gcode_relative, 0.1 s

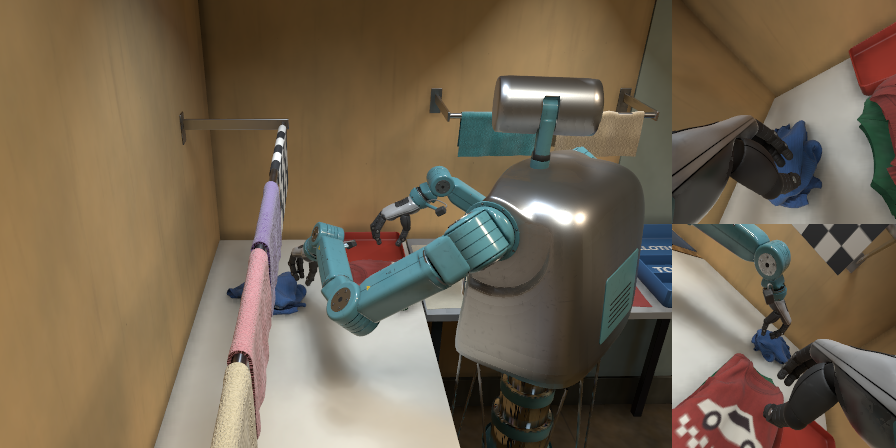R 485 -66 179, 12 10 -99, 73 67 16, 39, tips 15 20 124, 21 74 125, 4 74 126. L 613 147 98, 10 -2 -100, -99 14 -10, 20, tips 15 -29 124, 21 -65 125, 4 -65 125. Base. Camera -419 1155 986, 60 -66 -45, -74 -67 0

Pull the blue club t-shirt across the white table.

T2 G91 G1 X5.0 Y-2.8 Z-0.2 A0.1 B0.0 C1.9 S31.3
T2 M100 (thumb) 0.0 1.4 0.0
T2 M100 (index) 0.0 -1.5 0.0
T2 M100 (middle) 0.0 -1.5 0.0
